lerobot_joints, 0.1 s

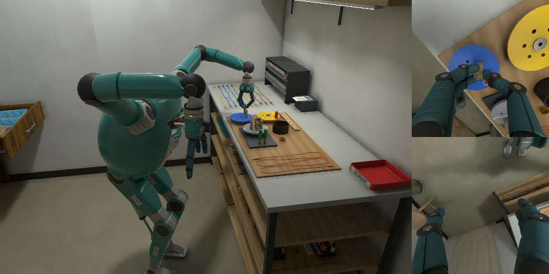R joints 52 133 -25 100 -51 90 96, 367 -485 296, 0 0 -100, 0 100 0, 126, tips 0 -75 146, 12 74 147, -12 74 147. L joints 74 111 -63 100 -73 76 -1, 413 517 102, -2 -1 -100, 98 -19 -2, 5, tips 0 11 145, 12 -9 146, -12 -12 146. Torso joints 402. Base. Camera 592 -1274 785, -21 87 -45, 97 22 -2
{"right_j1.pos": 52.0, "right_j2.pos": 132.6, "right_j3.pos": -25.0, "right_j4.pos": 100.3, "right_j5.pos": -51.5, "right_j6.pos": 90.1, "right_j7.pos": 96.3, "right_grip.pos": 100, "right_thumb_x.pos": 0.0, "right_thumb_y.pos": -74.9, "right_thumb_z.pos": 145.6, "right_index_x.pos": 11.5, "right_index_y.pos": 73.6, "right_index_z.pos": 146.7, "right_middle_x.pos": -11.5, "right_middle_y.pos": 73.6, "right_middle_z.pos": 146.7, "left_j1.pos": 74.4, "left_j2.pos": 110.6, "left_j3.pos": -63.0, "left_j4.pos": 100.5, "left_j5.pos": -73.5, "left_j6.pos": 75.8, "left_j7.pos": -0.7, "left_grip.pos": 4, "left_thumb_x.pos": 0.0, "left_thumb_y.pos": 11.0, "left_thumb_z.pos": 144.6, "left_index_x.pos": 11.5, "left_index_y.pos": -9.5, "left_index_z.pos": 145.9, "left_middle_x.pos": -11.5, "left_middle_y.pos": -12.0, "left_middle_z.pos": 146.2, "t1.pos": 402.4, "forward.pos": 0.0, "left.pos": 0.0, "turn_left.pos": 0.0}

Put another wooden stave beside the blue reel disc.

{"right_j1.pos": 52.0, "right_j2.pos": 132.7, "right_j3.pos": -25.1, "right_j4.pos": 100.4, "right_j5.pos": -51.5, "right_j6.pos": 90.1, "right_j7.pos": 96.2, "right_grip.pos": 100, "right_thumb_x.pos": 0.0, "right_thumb_y.pos": -74.9, "right_thumb_z.pos": 145.6, "right_index_x.pos": 11.5, "right_index_y.pos": 73.6, "right_index_z.pos": 146.8, "right_middle_x.pos": -11.5, "right_middle_y.pos": 73.6, "right_middle_z.pos": 146.8, "left_j1.pos": 73.2, "left_j2.pos": 109.5, "left_j3.pos": -63.6, "left_j4.pos": 99.9, "left_j5.pos": -74.2, "left_j6.pos": 74.8, "left_j7.pos": -0.7, "left_grip.pos": 0, "left_thumb_x.pos": 0.0, "left_thumb_y.pos": 2.5, "left_thumb_z.pos": 141.0, "left_index_x.pos": 11.5, "left_index_y.pos": -4.4, "left_index_z.pos": 143.4, "left_middle_x.pos": -11.5, "left_middle_y.pos": -4.0, "left_middle_z.pos": 143.2, "t1.pos": 402.4, "forward.pos": 0.0, "left.pos": 0.2, "turn_left.pos": 0.0}
